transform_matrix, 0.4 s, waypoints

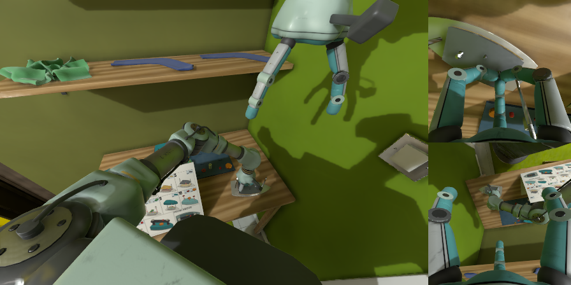R 383 24 619, 0 0 -100, 0 100 0, 142, tips 0 -82 147, 71 41 147, -71 41 147. L 524 58 32, 0 0 -100, -100 8 0, 6, tips 0 10 132, 10 -6 132, -10 -5 132. Base. Camera 101 35 746, 65 30 -70, 42 -91 0
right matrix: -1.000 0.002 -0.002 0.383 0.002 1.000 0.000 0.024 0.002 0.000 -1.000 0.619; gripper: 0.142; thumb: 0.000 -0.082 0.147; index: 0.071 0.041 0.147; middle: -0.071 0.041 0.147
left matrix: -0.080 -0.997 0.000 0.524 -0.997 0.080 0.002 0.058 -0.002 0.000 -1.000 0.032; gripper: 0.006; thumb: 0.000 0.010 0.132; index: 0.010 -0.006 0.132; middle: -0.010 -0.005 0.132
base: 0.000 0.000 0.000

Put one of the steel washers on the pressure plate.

right matrix: -1.000 0.002 -0.001 0.383 0.002 1.000 -0.001 0.024 0.001 -0.001 -1.000 0.619
left matrix: -0.080 -0.997 0.000 0.524 -0.997 0.080 0.002 0.058 -0.002 0.000 -1.000 0.024; gripper: 0.000; thumb: 0.000 0.007 0.131; index: 0.005 -0.003 0.129; middle: -0.005 -0.003 0.129
